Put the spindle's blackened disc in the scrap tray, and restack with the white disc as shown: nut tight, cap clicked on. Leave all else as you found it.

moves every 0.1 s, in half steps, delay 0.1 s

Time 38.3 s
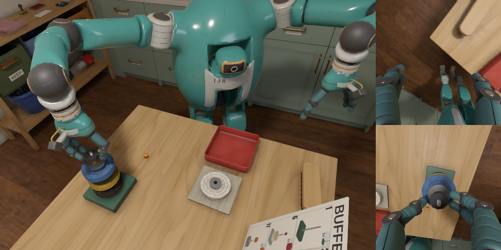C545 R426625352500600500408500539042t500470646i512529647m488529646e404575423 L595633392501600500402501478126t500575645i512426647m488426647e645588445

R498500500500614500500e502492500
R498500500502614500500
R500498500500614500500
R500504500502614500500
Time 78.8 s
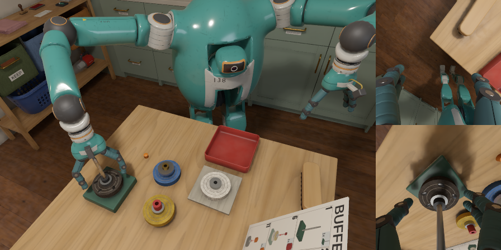C545 R425656354511597479588500547099t500441645i512557646m488557646e396578434 L595633392501600500402501478126t500575645i512426647m488426647e645588445

R500514500
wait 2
Rt500508500i500495500m500495500
Rt500516500i500488500m500487500
Rt500514500i500488500
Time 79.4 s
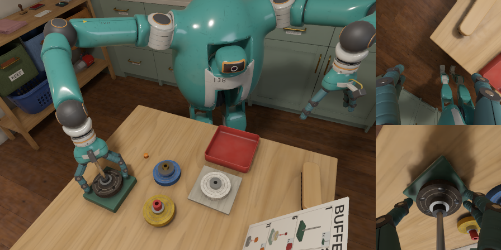C545 R425658354511597479588500547093t500445645i512555646m488555646e396579434 L595633392501600500402501478126t500575645i512426647m488426647e645588445

R500500500t500507500i500489500m500489500
Rt500494500i500499500m500499500
Rt500498500i500498500m500496500
Rt500502500i500498500
Rt500505500i500493500m500492500
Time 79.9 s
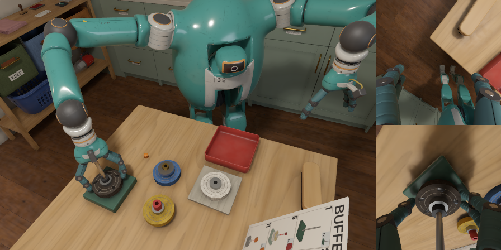C545 R425658354511597479588500547082t500449645i512547646m488549646e396579434 L595633392501600500402501478126t500575645i512426647m488426647e645588445

Rt500505500
Ri500493500m500492500
R498496500
R498472500t500505500
R498444500
R498428500
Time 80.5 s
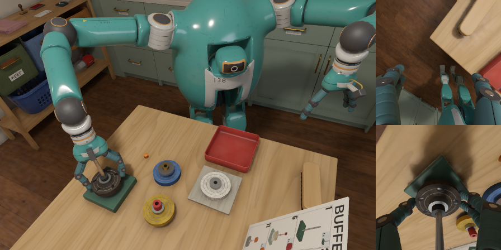C545 R425652354511597479588500547081t500449645i512546647m488549646e395577435 L595633392501600500402501478126t500575645i512426647m488426647e645588445

R498422500
R498420500
R498420500
R498422500
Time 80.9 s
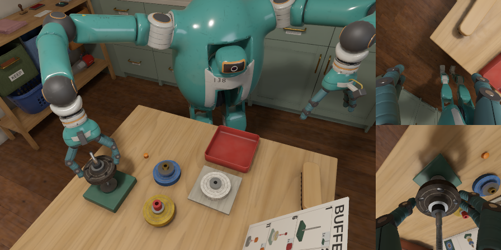C545 R425636354511597479588500547081t500449645i512546647m488549646e395575438 L595633392501600500402501478126t500575645i512426647m488426647e645588445

R498422500
R498422502e508482502
R502424502500496500500
R528434509500486500500
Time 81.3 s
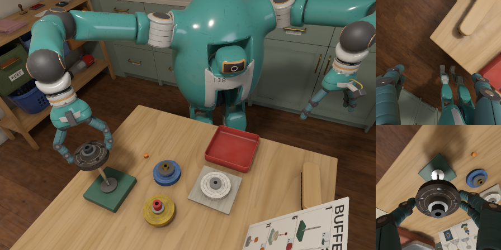C545 R425619354511597478588500547081t500448645i512546646m488548646e396571438 L595633392501600500402501478126t500575645i512426647m488426647e645587445

R560454519500476500500
R585472526500470500500
R599490530500468500500
R603498532500468500500
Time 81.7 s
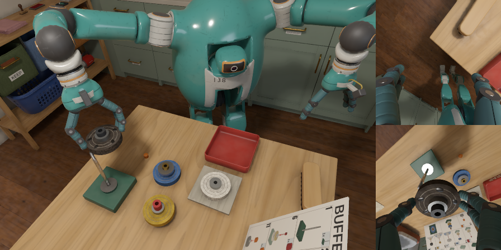C545 R442612359515597481576501565081t500448645i512545647m488548646e398570435 L595633392501600500402501478126t500575645i512426647m488426647e645588445

R603498532500468498500
R605500532500466498500
R605500532500466500500
R605500532500468500500e533486459
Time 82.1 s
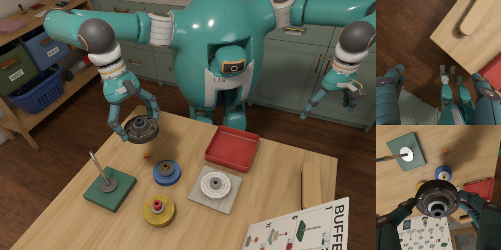C545 R465612367519597485558501582081t500448645i512545647m488548646e402569428 L595633392501600500402501478126t500575645i512426647m488426647e645588445

R605498532500468500500e537484459
R603498532500468498500e543486455
R605498534500466498500
R603504532502468500500
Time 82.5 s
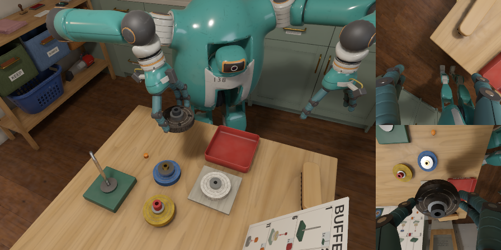C545 R488612374522597491536501593081t500448645i512545647m488548646e412566418 L595633392501600500402501478126t500575645i512426647m488426647e645588445

R605502532500468500500
R603510532500468498500
R599522530500466498500
R585546526500468500500e563508455
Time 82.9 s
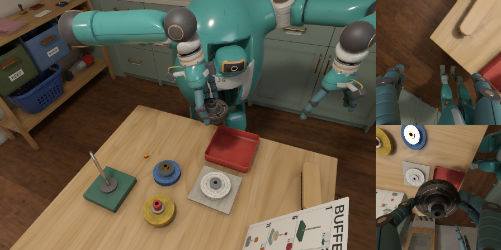C545 R511615381524597497512500599081t500448645i512545647m488548646e426565406 L595633392501600500402501478126t500575645i512426647m488426647e645587445

R574570522500468500500e553518461
R550590513500468498500
R528600507500468498500
R510608502500468500500
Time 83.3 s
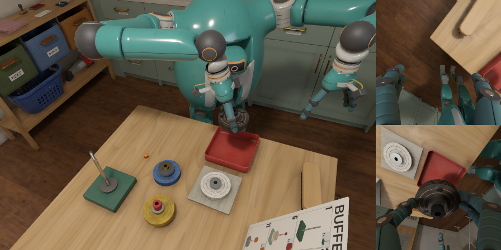C545 R523633384524597503488500599081t500448645i512545647m488548646e436573398 L595633392501600500402501478126t500575645i512426647m488426647e645588445

R502606500500468498500
R500594498500474498500
R498572498498482500500
R500540500498490500500
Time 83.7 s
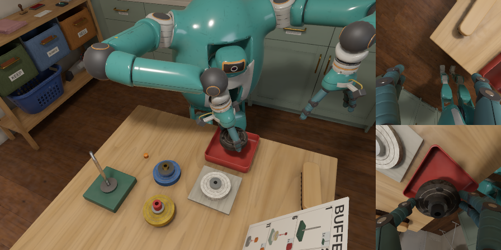C545 R523653384523597508468500595081t500448645i512545647m488548646e437584395 L595633392501600500402501478126t500575645i512426647m488426647e645588445

hold
hold
R498500500
hold
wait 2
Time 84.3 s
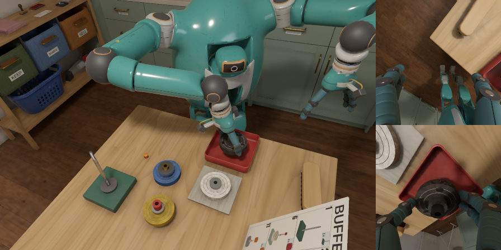C545 R523655384523597508467501594081t500448645i512545647m488548646e437585395 L595633392501600500402501478126t500575645i512426647m488426647e645588445

R500514506
R500532512502500500500
R500540510e506514496
R500536502
